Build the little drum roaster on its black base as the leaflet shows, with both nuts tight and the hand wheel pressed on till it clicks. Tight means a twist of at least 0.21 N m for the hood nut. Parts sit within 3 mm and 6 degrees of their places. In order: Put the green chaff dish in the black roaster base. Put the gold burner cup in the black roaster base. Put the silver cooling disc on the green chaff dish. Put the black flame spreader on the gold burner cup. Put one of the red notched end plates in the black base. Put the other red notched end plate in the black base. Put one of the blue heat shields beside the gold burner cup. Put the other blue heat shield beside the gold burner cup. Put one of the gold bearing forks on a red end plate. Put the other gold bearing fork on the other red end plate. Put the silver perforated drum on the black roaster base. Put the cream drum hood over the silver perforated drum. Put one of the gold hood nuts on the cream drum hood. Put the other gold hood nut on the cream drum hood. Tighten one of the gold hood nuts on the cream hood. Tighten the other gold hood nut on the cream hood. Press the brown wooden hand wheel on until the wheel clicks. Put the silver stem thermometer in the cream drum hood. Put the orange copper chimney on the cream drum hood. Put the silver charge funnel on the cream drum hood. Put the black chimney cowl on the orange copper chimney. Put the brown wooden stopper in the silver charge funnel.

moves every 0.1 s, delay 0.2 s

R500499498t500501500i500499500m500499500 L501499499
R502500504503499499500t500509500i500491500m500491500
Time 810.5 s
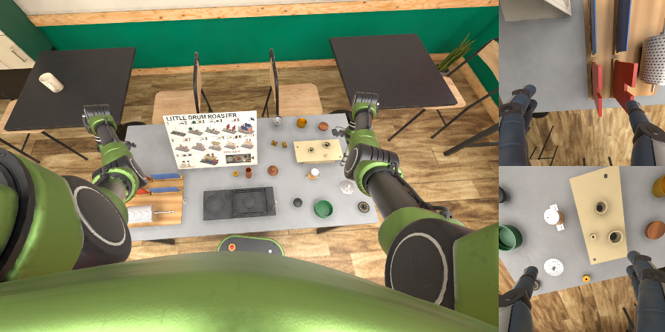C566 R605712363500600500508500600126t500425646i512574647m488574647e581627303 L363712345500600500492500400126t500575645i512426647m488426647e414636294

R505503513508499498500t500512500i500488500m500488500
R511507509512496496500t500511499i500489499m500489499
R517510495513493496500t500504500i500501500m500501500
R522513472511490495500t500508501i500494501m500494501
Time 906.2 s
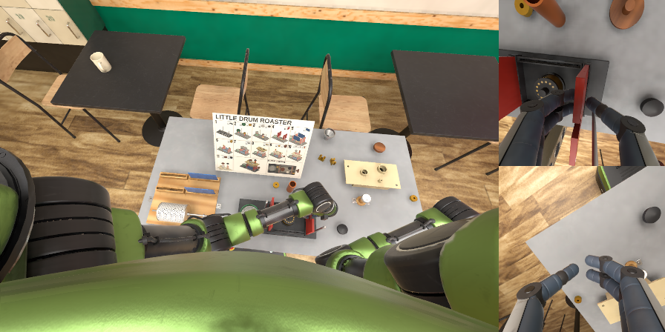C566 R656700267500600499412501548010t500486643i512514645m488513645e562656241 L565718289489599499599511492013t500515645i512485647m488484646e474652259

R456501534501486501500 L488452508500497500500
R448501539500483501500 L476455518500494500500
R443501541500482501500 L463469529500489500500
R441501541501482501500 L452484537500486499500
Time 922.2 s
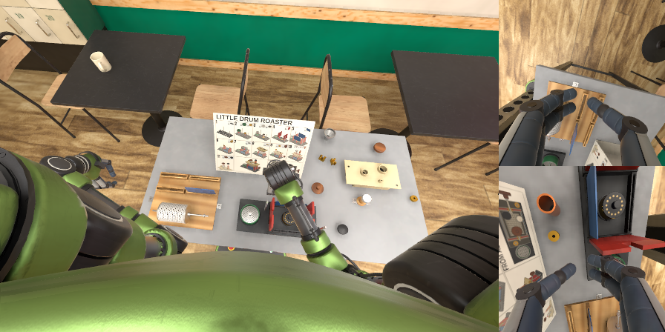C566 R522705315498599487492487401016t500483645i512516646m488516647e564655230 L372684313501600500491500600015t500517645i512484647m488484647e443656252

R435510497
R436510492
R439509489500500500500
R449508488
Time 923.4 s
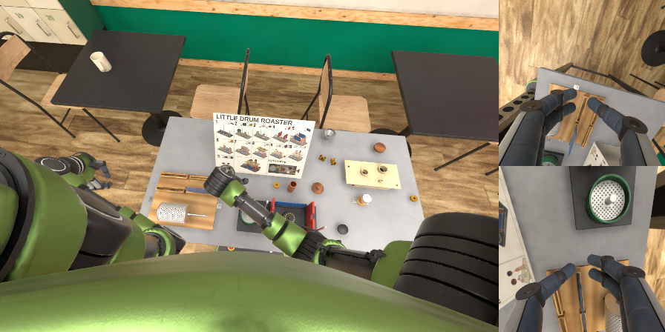C566 R479712312499599489492489401016t500483645i512516646m488516647e547655249 L370683311500600500489500599015t500517645i512484647m488484647e442656252

R501492499e500492500 L501491499e499492500
R501483499e500483500 L501482499e499483500
R501474499e500475500 L501474499e499475501
R501470499e499472500 L501470499e499472501
R501471499e499472500 L501471498e499472500
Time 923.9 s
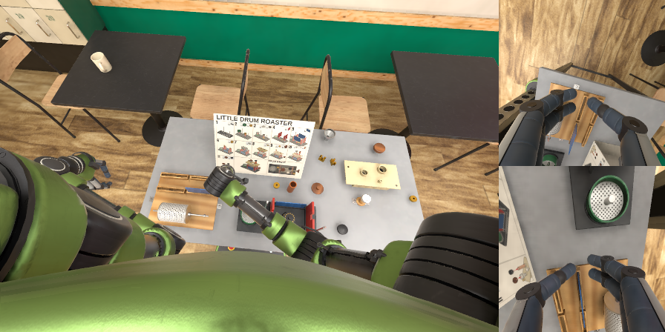C566 R479712312499599489492489401016t500483645i512516646m488516647e547655248 L370683311500600500489500599015t500517645i512484647m488484647e442656252

R501477499e499475500 L501477499e500475500
hold
L501494499
hold
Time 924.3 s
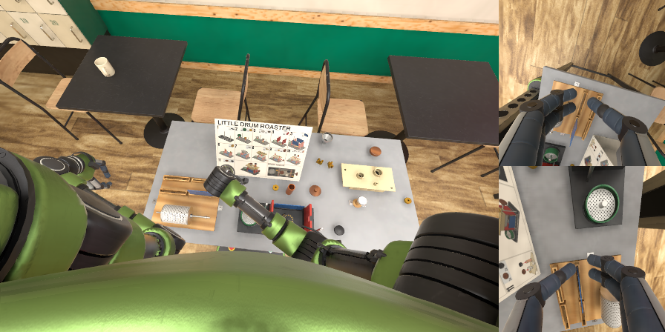C566 R479712312499599489492489401016t500483645i512516646m488516647e547655249 L370683311500600500489500599015t500517645i512484647m488484647e442656253

hold
R486503501
R470507504
R452510507
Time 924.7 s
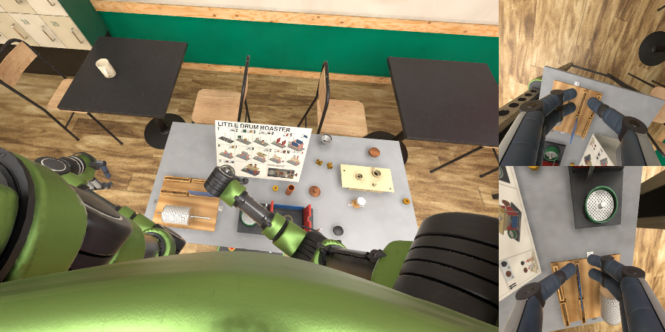C566 R479713312499599489492489401016t500483645i512516646m488516647e547655248 L370683311500600500489500599015t500517645i512484647m488484647e442656252

R441513509
R437518509
R441522508
R457525505
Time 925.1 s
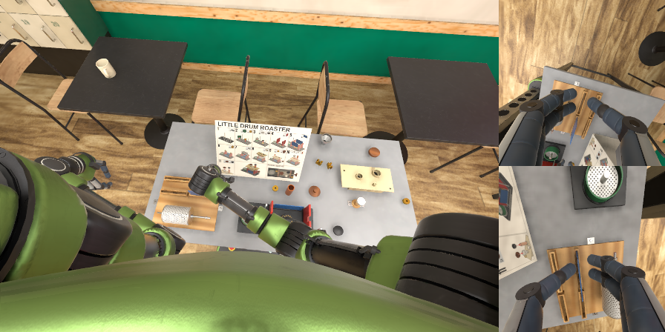C566 R463717315500599488492488401016t500483645i512516646m488516647e536652255 L370683312500600500489500599015t500517645i512484647m488484647e442656252

R476524502500500501500
R491517500
R498509499
hold
